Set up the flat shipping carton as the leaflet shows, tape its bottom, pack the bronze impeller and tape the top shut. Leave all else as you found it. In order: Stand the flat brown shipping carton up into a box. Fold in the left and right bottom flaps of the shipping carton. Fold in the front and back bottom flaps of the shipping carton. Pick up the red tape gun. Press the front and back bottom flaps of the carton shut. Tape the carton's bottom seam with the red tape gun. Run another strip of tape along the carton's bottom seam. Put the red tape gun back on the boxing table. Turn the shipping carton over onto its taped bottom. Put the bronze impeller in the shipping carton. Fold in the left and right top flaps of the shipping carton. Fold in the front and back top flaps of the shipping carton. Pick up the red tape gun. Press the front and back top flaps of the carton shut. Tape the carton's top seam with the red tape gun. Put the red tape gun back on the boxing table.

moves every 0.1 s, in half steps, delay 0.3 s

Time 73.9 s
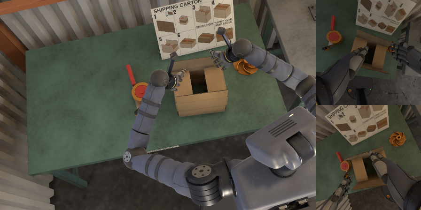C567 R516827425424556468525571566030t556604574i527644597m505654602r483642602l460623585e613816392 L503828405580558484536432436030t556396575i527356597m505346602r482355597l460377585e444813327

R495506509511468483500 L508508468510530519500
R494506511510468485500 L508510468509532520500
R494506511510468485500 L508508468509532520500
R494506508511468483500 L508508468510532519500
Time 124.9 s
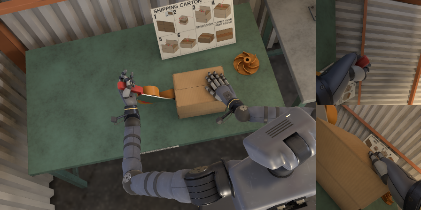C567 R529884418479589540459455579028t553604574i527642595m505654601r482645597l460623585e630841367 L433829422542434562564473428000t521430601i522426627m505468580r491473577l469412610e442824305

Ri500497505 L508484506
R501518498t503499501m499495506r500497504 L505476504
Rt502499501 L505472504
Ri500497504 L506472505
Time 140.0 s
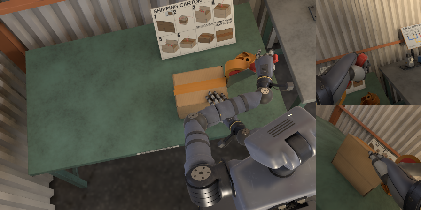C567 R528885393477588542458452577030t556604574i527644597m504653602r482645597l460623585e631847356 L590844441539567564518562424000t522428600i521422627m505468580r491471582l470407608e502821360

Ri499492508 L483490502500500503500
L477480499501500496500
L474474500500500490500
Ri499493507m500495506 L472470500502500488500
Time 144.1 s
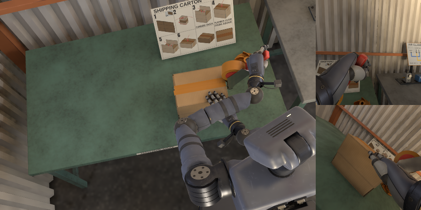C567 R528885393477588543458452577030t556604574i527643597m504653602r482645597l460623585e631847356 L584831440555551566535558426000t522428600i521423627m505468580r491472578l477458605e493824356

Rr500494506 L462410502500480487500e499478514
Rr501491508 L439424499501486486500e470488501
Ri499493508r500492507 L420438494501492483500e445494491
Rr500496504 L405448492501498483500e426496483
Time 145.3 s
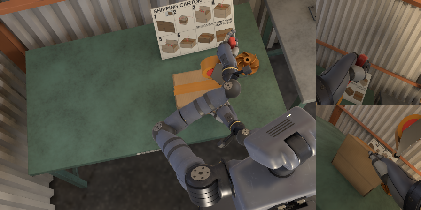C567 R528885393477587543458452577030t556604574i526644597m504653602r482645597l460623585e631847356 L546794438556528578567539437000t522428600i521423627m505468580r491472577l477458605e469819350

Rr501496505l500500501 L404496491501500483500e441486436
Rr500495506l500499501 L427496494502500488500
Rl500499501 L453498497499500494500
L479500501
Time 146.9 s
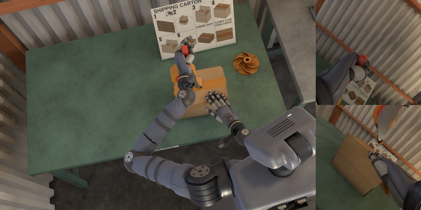C567 R528885393477587543458452577030t556604574i527643597m504654602r482645598l460623586e631847356 L504792433561508578576521438000t522428600i521423627m505468580r491472577l477458605e444817324

Rm501496504l499501496 L394506488506500477500e511532442
Rl499502495 L394506488505500475500e505520453
Ri500493507r500496504l500502495 L392506489505500475500e502510460
Rl501500501 L394512488506500477500e500504466
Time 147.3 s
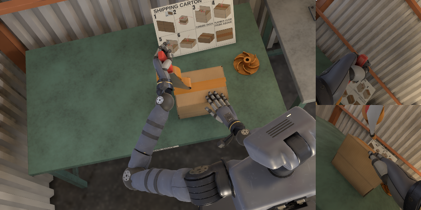C567 R528885393477587543458451577029t556604574i527643597m504653602r482645598l460623585e631847356 L481793430562494578578511439000t522428600i521423627m505468580r491472577l476458605e443823309

L398524489505498475500
L405540489503498477500
Rm500494506r501495505l500499502 L410550490503500477500
L410556490502500476500
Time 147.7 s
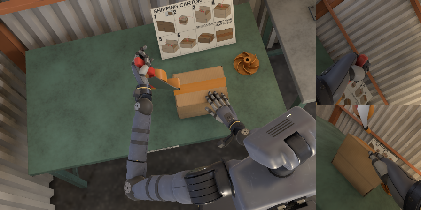C567 R528885393477588542458452577030t556604574i527644596m504654601r482645597l460625582e631847356 L458794427560479577579500439000t522428600i521423627m505468580r491472577l476458605e443826300

Ri500492508r500495506l500499502 L410556490502500476500
Rr500494506l500499501 L417560491502500476500
Rm500494507l499500500 L428568493501500477500
Ri500492508l500499501 L447578495501498480500i500514499
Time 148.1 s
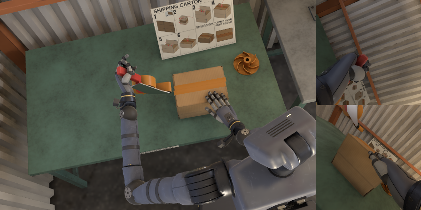C567 R528885393477588542458452577030t556604574i527644596m504654601r483645597l460624584e631847356 L438804425555467577578487439000t522428600i521422627m505468580r491472576l476459605e444827296

Ri500492508r501494506l500499501 L472592500501498483500
Rr501494507l500499500 L497594503501500486500i499514499
Ri500492509l500500499 L512580505500500487500
Rl500499500 L522554505499500492500
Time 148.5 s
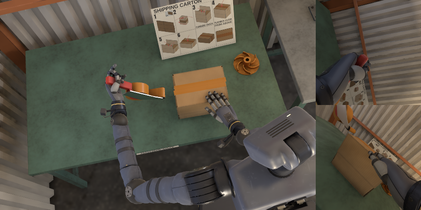C567 R528885393477588543458452577030t556604574i527643596m504654602r482645597l460623585e631847356 L424820423549458576575477438000t522428600i522422627m505468580r491472576l476459605e444827297

Rl500498501 L531524507499500494500m501502495r500501497l501503498
Rl500499501 L533502507t503485484m501501495r500501495l501505497
Ri500492508m501494506l500499501 L532490508t503484484r500501494l501506496
Ri500493507l500499502 L528488507l501506496
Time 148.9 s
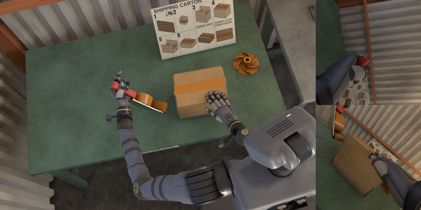C567 R528885393477587543458452577030t556604574i527644597m504654602r482645597l460623584e631847356 L427834424547454575573472438000t521427600i522421628m505468579r491473573l478462603e451833301

L519490505t502484483m500500497r500501494l501505496
Ri500492508r500495506 L510494503t501483482r500501494l501505496
hold
hold
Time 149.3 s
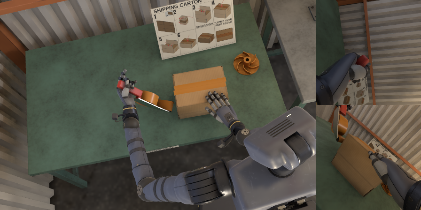C567 R528885393477587543458452577030t556604574i527643597m504653602r482645598l460623585e631847356 L433833424546453575573472438000t522426601i522420628m506467576r491473571l478466600e454836300

Rr500496505
Rm500494506l501499502
Rr500495505
hold
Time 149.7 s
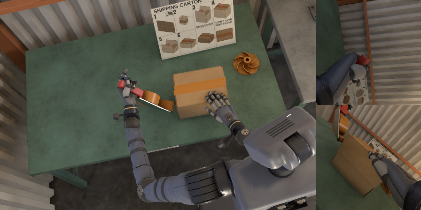C567 R528885393477587543458451577029t556604574i527643597m505653602r482645598l460622585e631847356 L434832424546453575573472438000t522425601i521419628m506467575r491473570l478469598e454837299

Rl500499501 L501500506
Ri500492507r500496504l500500501 L502500507
Rr500495505
Rm500494507l500499501
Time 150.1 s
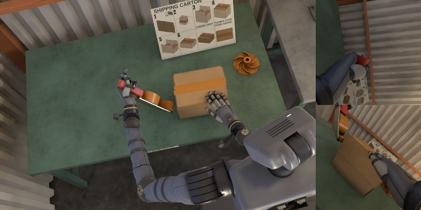C567 R528885393477587543458451577029t556604574i527643597m504653602r482645598l460623585e631847356 L434832424546453575573472438000t522425601i521419628m506467575r491473570l478469598e454837299

Ri499491509
hold
Rl500500499 L502500501
Rr501495504 L503500503
Rm500495506 L505500504
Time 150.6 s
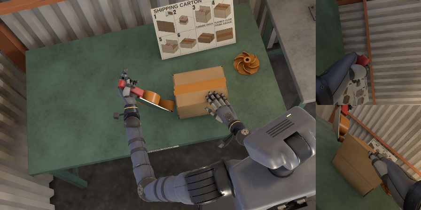C567 R528885393477587543458451577029t556604574i527643597m504653602r482644598l460622586e631847356 L434832425546453575573472438000t522425601i521419628m506467575r491473570l478469598e454837300

L505500504
Ri500492509m500496505r500497504l499500498
Rm500492508r500497503l499500498
Ri500493508m501491508r500497504l499500498
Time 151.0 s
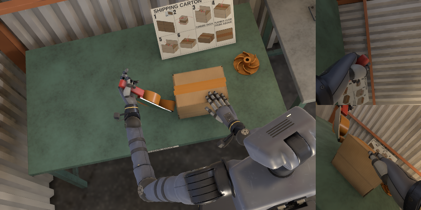C567 R528885393477587543458451577029t556604574i527643597m504653603r482644598l460622586e631847356 L435832425546453575573472438000t522425601i521419628m506467575r491473570l478469598e455837300

Rr501496505l500500497
Ri500493507m501495505
Ri500494507m501495504l500499499 L503498503
Ri500494506l499503495 L505498504
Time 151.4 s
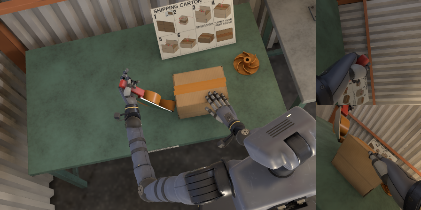C567 R528885393477587543458451577029t556604574i527643597m504653603r482644598l460622586e631847356 L435832425546453575573472438000t522425601i521419628m506467575r491473570l478469598e455837300

Rm500495505l499503497 L505500504
Ri500492508m500494506l500500501 L505500504
Ri500493507m500494506l500499502
Rm500494507
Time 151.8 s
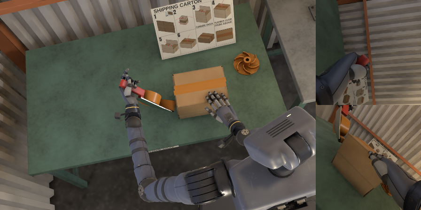C567 R528885393477587543458452577030t556604574i527644597m505653601r483645597l460624582e631847356 L436832425546453575573472438000t522425601i521419628m506467575r491473570l478469598e455837300

Ri500494506l501499503
Rm500494507r500496504
Ri501494505m500496505l501499502
Ri501494505 L502500504
Ri501495504l500498502 L505500504
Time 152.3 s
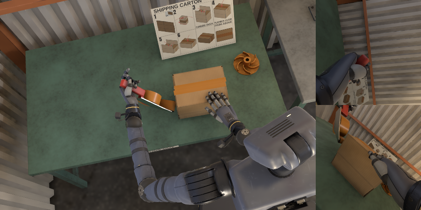C567 R528885393476587543459451577029t556604574i526643598m504653603r482644598l460624583e631847356 L436832425547454575573473438000t522425601i521419628m506467575r491473570l478469598e455837300

Ri501496503m500496504l499500500 L505500504
Ri501497502m500497504 L505502504
Ri501498501l500501499 Lm500500498r500501494l501504497
Ri501498500m500497503r501496504l500499500 Lt501483482m500500497l501505496
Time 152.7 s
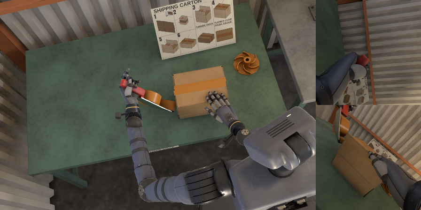C567 R528885393476587543459451577029t556604574i527643598m504653603r482644598l460623585e631847356 L437832425547454575573473438000t522425601i521419628m506467575r491473570l478469598e455837300

Ri501499500m500493507r501496504 Lt501483483r500501493l500506495
Ri501499499m500491508l500499500 Lm501500497l500506495
Ri501498500m500495505l500499501 Lr500500493l501506495
Ri501500499m500491508r500495505 L505498504m501500497l501505495
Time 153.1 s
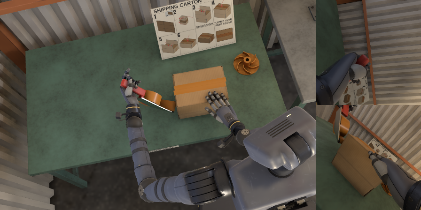C567 R528885393477588542458452577031t556604574i527645596m504654601r482645597l460624584e631847356 L437832425547454575573473437000t522425601i521419628m506466574r491473569l478470597e455837299

Ri501502497m500495504 L507498504
Ri500498502m501491508r501495506 L509500505
Ri499500502m501495503r501496505 L509502505498498493500
Ri499500501m501491507r501494507 L506500505
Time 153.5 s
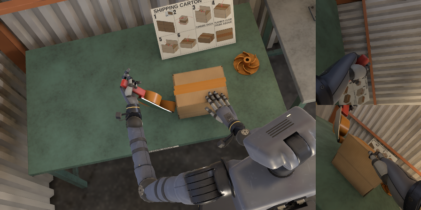C567 R528885393477588543458452577030t556604574i528644594m504654602r482645597l460623584e631847356 L437832425548454575573474437000t522425602i521419628m507466573r491473568l478472595e455837300

Ri499499503m501496502r501495506
Ri499497505m501496503r501494507
Ri499497504
Rm500495505
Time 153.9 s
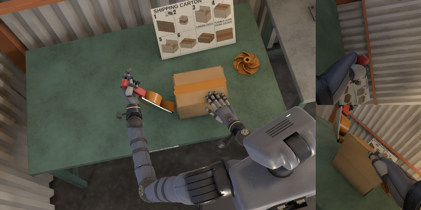C567 R528885393478588542458452577031t556604574i527645594m504655600r482646596l460624584e631847356 L438833425548455575573474437000t522425602i521419628m507466572r491473568l478473593e455838299

Ri499498503m500495506 L497500503
Ri499496505l501498503 L487498503
Rr501493508 L474494500
Ri499497504m500494507 L463486498
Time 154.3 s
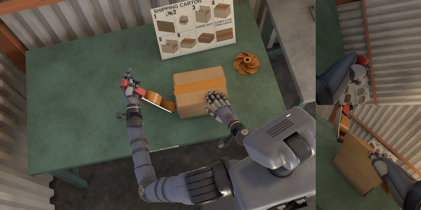C567 R528885393478588542458452577031t556604574i527646594m505654599r482647596l460624583e631847356 L438833425548455575573474437000t522425602i521419628m507466572r491473568l478473593e455838299

Ri499496504l500497504 L461462497
Rm500494507 L468434497
Rm500494507 L482410500
Ri499495506m500494507l500498502 L496398502
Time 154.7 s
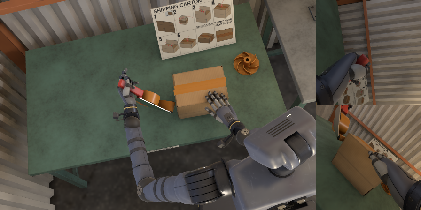C567 R528885393478588542458452577031t556604574i527646594m505654599r482646596l460624584e631847356 L433831425547454575573472438000t522425602i521419628m507466572r491473568l478473593e453836300

Ri499495506m500496505l500499502 L520404504499502504500
Ri499494507m500495506r501493507 L546416507501504508500
Rm500494507l501498503 L569430510503506513500
Rm500493508l501498502 L586438512506508515500
